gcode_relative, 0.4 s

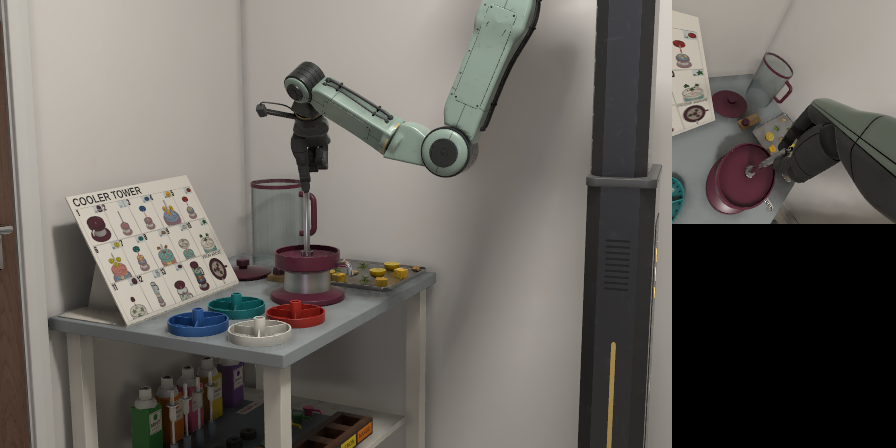R 583 -119 268, -1 0 -100, 26 -96 -1, 3, tips 18 40 148, 21 71 150, 8 54 75, -13 51 68. Camera -238 1842 548, 35 -92 -17, -93 -36 -1

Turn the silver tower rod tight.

G91 G1 X0.2 Y0.3 Z0.4 A0.1 B-0.3 C32.6 S5.9
M100 (thumb) 0.0 -2.5 0.3
M100 (index) -0.2 1.2 0.3
